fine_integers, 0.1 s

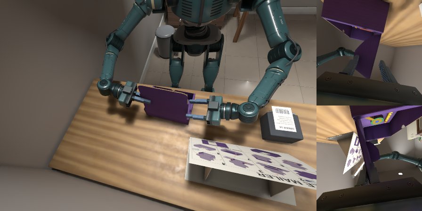R 524 -200 176, 13 97 -20, -99 12 -3, 8. L 543 -13 160, -14 -95 -29, 99 -14 -1, 60. Base. Camera 829 -35 726, -45 -19 -88, -15 98 -13
52445,-20027,17575,-12673,13942,9985,764,54305,-1276,15982,15441,13409,-11494,6014,0,0,0

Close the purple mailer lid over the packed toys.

51474,-19896,16868,-13669,12389,7999,29,55651,1157,18218,16755,13012,-10274,2014,0,5,2
